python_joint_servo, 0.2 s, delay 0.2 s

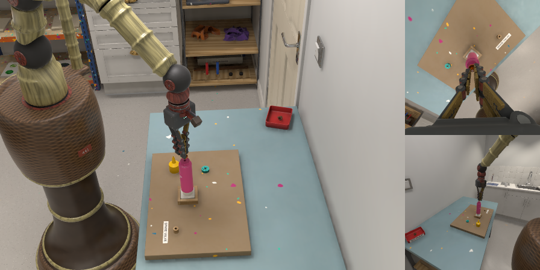R joints -11 12 45 75 0 48 -163, 615 118 251, 0 -1 -100, -9 -100 1, 7. Torso joints 341. Base. Camera 1429 -667 1275, -52 56 -65, 76 65 -4
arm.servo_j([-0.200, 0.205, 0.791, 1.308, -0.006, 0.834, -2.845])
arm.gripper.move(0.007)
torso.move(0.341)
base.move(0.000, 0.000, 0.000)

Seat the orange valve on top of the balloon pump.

arm.servo_j([-0.200, 0.220, 0.799, 1.306, -0.005, 0.813, -2.845])
arm.gripper.move(0.006)
